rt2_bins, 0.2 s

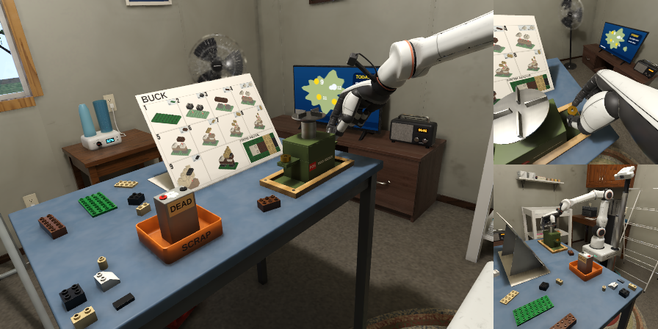R 609 -102 97, 36 35 -86, 71 -71 1, 13, tips 20 43 176, 22 90 178, 9 64 89, -14 61 79, -31 59 72. Base. Camera 70 690 398, 71 -60 -37, -67 -74 -9

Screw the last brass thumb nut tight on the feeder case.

0 129 128 128 127 129 152 230 128 128 128 128 128 128 128 128 128 128 128 128 128 128 128 128 128 128
